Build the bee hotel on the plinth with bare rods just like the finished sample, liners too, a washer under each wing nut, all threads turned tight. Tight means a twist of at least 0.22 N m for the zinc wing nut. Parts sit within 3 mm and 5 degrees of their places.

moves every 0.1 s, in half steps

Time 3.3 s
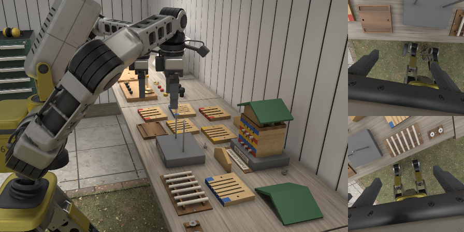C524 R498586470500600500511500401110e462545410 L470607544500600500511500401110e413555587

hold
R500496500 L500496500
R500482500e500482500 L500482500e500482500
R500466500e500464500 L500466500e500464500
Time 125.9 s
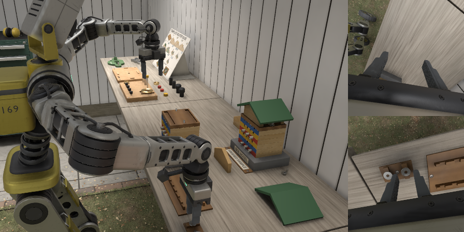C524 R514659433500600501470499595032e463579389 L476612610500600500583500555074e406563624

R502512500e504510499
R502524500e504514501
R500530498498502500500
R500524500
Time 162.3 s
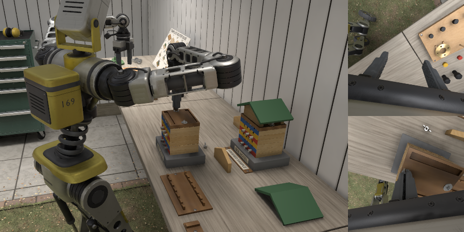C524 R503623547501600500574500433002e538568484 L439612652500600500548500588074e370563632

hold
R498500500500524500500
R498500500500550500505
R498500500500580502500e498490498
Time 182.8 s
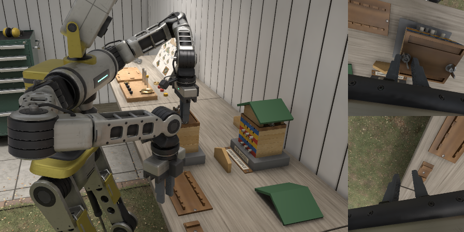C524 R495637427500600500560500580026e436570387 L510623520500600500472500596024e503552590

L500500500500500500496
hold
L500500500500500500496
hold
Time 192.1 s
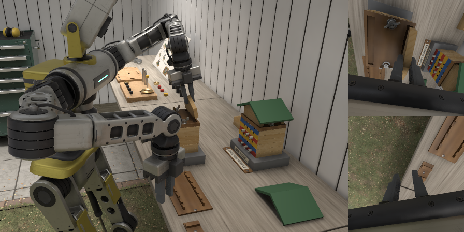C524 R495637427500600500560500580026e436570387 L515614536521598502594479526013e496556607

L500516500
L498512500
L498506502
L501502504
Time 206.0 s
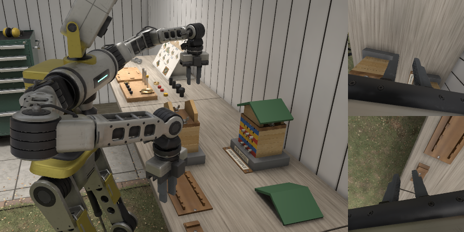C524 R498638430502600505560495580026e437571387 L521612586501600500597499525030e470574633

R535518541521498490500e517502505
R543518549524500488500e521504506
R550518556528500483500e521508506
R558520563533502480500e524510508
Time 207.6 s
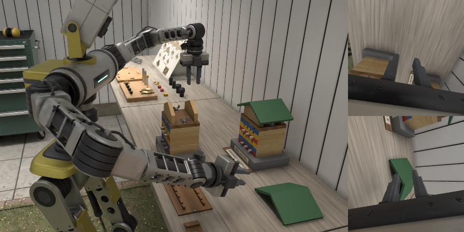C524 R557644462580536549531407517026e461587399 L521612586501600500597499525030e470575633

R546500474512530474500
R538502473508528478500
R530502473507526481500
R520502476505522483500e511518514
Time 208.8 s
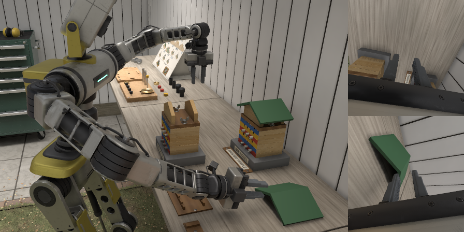C524 R570651455593526525525403507026e468595407 L528612589500600500597500525030e471573633

R536546510494500521500 L550500528
R534532508496500513500 L529500515500500500500
R530518507 L511500506
R517508505
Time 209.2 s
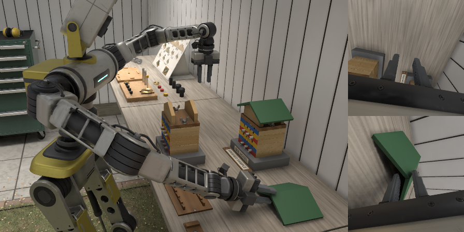C524 R576657456591534525532406509026e474597415 L533612592500600500597500525030e474572631

R506502501500500500474
hold
hold
hold
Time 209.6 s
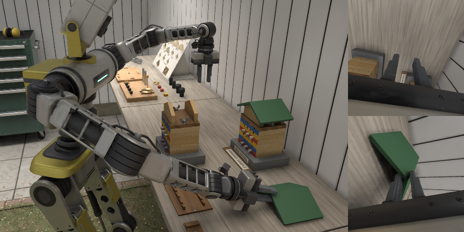C524 R577656456591532525531405509018e474598415 L533612592500600500597500525030e474572631

R498506500500500502500e505494503
R500488500504500487500e495510497
R500466500509500472500
R498444498512500465500
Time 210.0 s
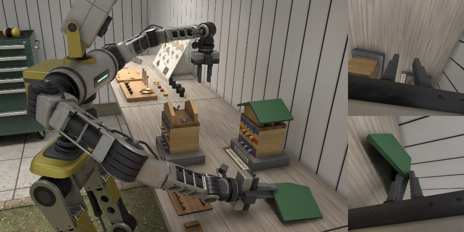C524 R577651457595518526517402505015e473601414 L533612592500600500597500525030e474572631

R498420500510500466500
R499392504506502475500
R493380509e493436469
R485374521502500498500e493418469
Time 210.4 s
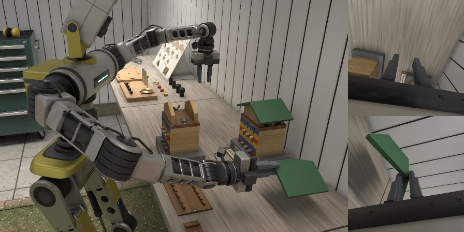C524 R576629458597503525503400501014e470596409 L533612592500600500597500525030e474573631

R476382535e492418477
R466392551e498422490
R458402562e500424502
R450416576500500500500 Le498498500
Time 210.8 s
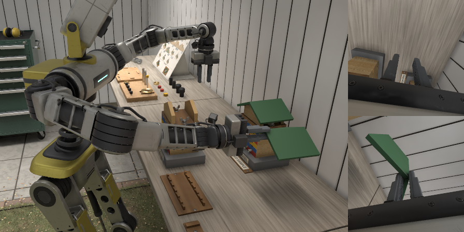C524 R568607469597504526504400501014e469579406 L533612592500600500597500525030e474572631

R444432585
R436442590
R433456595
R434460599500500500500e529464550
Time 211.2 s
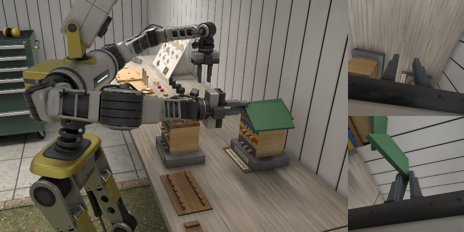C524 R554595489597504525504400501014e473568412 L533612592500600500597500525030e474572631

R434466599e533466561
R434470597e532470566
R435476594e533480571
R437482592500500500500e532486578
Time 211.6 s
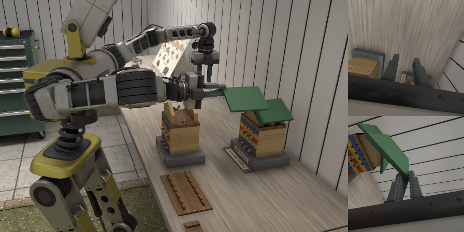C524 R540589510597505525505400501014e479562426 L533612592500600500597500525030e474572631

R442490585e528492578
R456506562e521502563
R474518537
R489516516 L500500498
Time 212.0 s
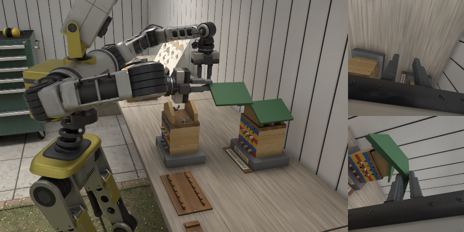C524 R532591521597505525505400501014e484562440 L533612592500600500597500525030e474572631

hold
hold
hold
B496500500
B485500500
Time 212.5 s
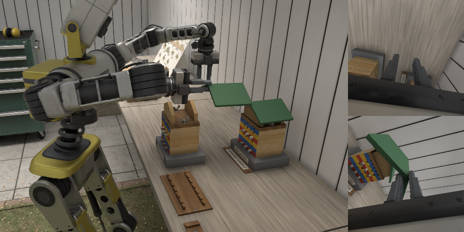C524 R531592522597505525505400501014e484562441 L532612592500600500597500525030e473572631

B470500500
B456500500
B446500500
B443500500
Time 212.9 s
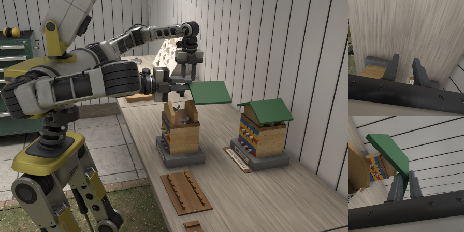C524 R512592526597505525505400501014e468562445 L513612597500600500597500525030e457572635

B445500500
B453500500
B464500500
B480500500
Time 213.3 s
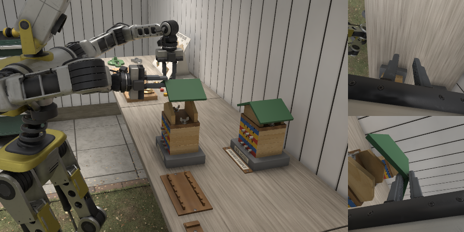C524 R493591530597505525505400501014e448562449 L494612601500600500597500525030e437572639

hold
hold
hold
hold
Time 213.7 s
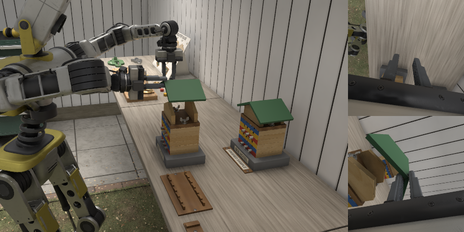C524 R494592530597505525505400501014e446562449 L495612601500600500597500525030e436572640

hold
hold
hold
R498528500499500506500
R498554500496498511500
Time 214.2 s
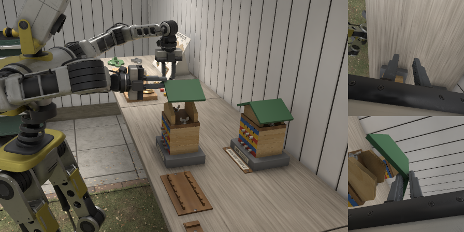C524 R493594530597507525507400502014e447563450 L495612601500600500597500525030e436572640

R500562500496498511500
R500554500497498507500e506522509
R498538500499500504500
R498522500
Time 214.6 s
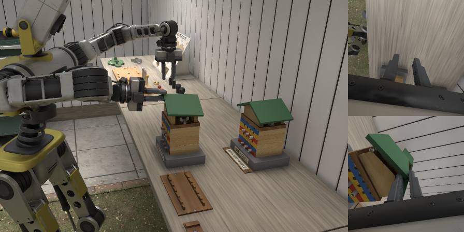C524 R493605530596513526513401504014e448568451 L495612601500600500597500525030e435572640

R502510502502500498500
R506508501501500494500
R504512499504500487500
R500516500505500481500
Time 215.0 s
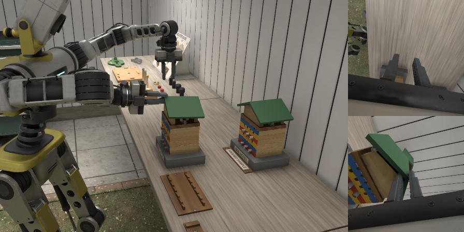C524 R494607530596509526508400503014e449571452 L495612601500600500597500525030e435572640

R496514499504500485500
R494508499503500491500
R496504499
R500506500
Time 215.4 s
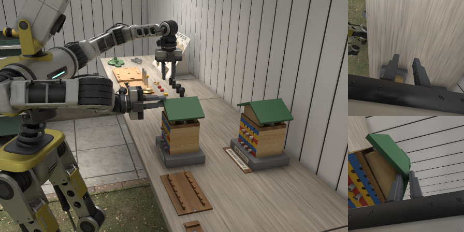C524 R493610530597501526501400501014e449575453 L495612601500600500597500525030e435572640

hold
hold
hold
R500500500500500502510 L500500500500500500540
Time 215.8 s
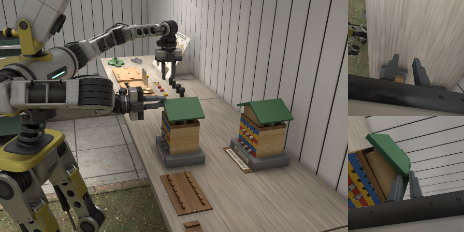C524 R493610530597501526501400501016e449575453 L495612601500600500597500525031e435572640

L500500500500500500540
R500500500 L500500500500500500540
L500500500500500500540
hold
hold
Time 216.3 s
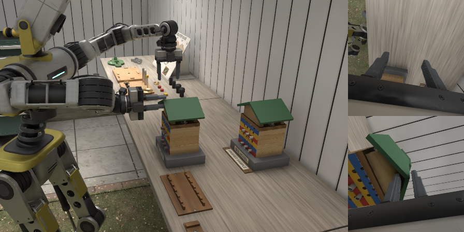C524 R493610530597501526501400501024e449575453 L495612601500600500597500525070e435572640

hold
hold
hold
hold
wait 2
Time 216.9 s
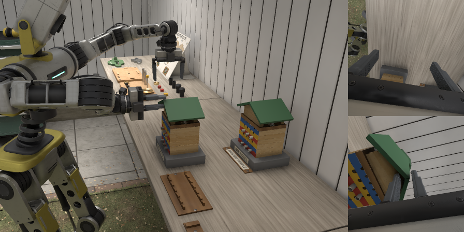C524 R493610530597501526501400501024e449575453 L495612601500600500597500525110e435572640

R491500497
R479500494
R467500485500500500508
R459498477e498494486
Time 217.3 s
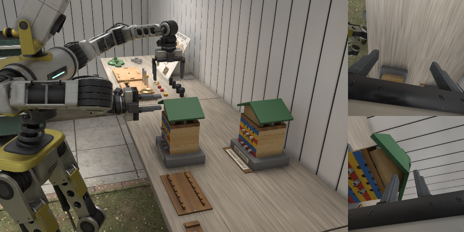C524 R488610528597501526501400501032e449576452 L495612601500600500597500525110e435572640

R453498462500500500525e494488479
R449498442
R453500437500500500513
R462498448
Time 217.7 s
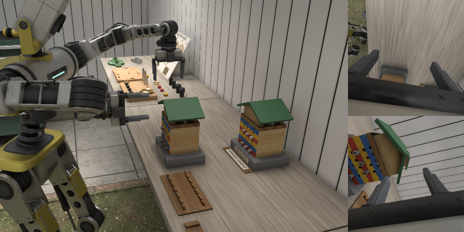C524 R479610518596502526501400501070e447574445 L495612601500600500597500525110e435572640

R476498468
hold
hold
hold
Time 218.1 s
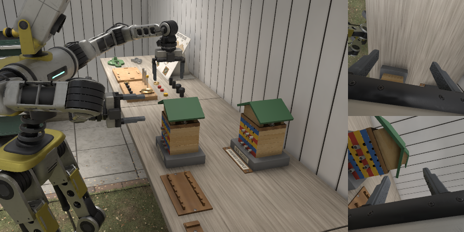C524 R476610514596501526501400501070e446573441 L495612601500600500597500525110e435572640

R500502500
hold
hold
hold
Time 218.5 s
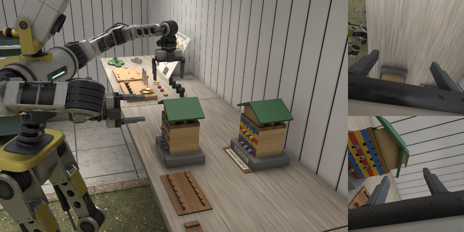C524 R476610514597501526501400501070e446574441 L495612601500600500597500525110e435572640

hold
hold
hold
hold
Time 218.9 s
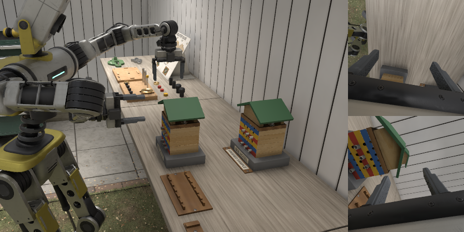C524 R476610514597501526501400501070e446574441 L495612601500600500597500525110e435572640

done
